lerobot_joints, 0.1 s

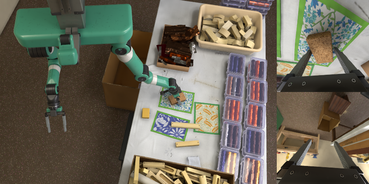R joints 0 -35 133 0 -53 -1, 261 -199 237, 71 0 -71, 0 100 0, 80. L joints 89 14 46 -6 -43 16, -12 569 16, -6 31 -95, -98 -20 0, 80. Torso joints 432. Base. Camera 922 221 1845, -48 4 -88, 7 100 0
{"right_j1.pos": 0.1, "right_j2.pos": -35.3, "right_j3.pos": 132.8, "right_j4.pos": 0.2, "right_j5.pos": -52.6, "right_j6.pos": -0.5, "right_grip.pos": 100, "left_j1.pos": 89.3, "left_j2.pos": 14.3, "left_j3.pos": 46.0, "left_j4.pos": -5.6, "left_j5.pos": -42.7, "left_j6.pos": 15.5, "left_grip.pos": 100, "t1.pos": 432.3, "forward.pos": 0.0, "left.pos": 0.0, "turn_left.pos": 0.0}

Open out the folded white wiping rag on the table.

{"right_j1.pos": 0.2, "right_j2.pos": -35.3, "right_j3.pos": 132.8, "right_j4.pos": 0.3, "right_j5.pos": -52.6, "right_j6.pos": -0.6, "right_grip.pos": 100, "left_j1.pos": 89.3, "left_j2.pos": 12.3, "left_j3.pos": 51.3, "left_j4.pos": -5.4, "left_j5.pos": -45.4, "left_j6.pos": 15.3, "left_grip.pos": 100, "t1.pos": 432.3, "forward.pos": 0.0, "left.pos": -0.1, "turn_left.pos": 0.0}
